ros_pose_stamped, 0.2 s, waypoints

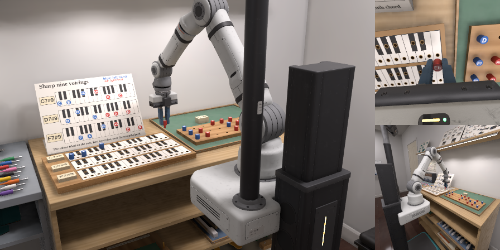R 582 90 95, -1 -1 -100, 1 -100 1, 17. Base. Camera -757 701 586, 83 -45 -33, -48 -88 -2
pose: {position: {x: 0.5818, y: 0.0897, z: 0.0952}, orientation: {x: 1.000, y: 0.005, z: -0.003, w: 0.003}}
gripper: {position: 0.0173}
base: {forward: 0.0000, left: 0.0000, turn_left: 0.000}

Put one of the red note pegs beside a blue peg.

pose: {position: {x: 0.5896, y: 0.1432, z: 0.0950}, orientation: {x: 1.000, y: 0.008, z: -0.005, w: 0.000}}
gripper: {position: 0.0003}
base: {forward: 0.0000, left: -0.0001, turn_left: -0.001}
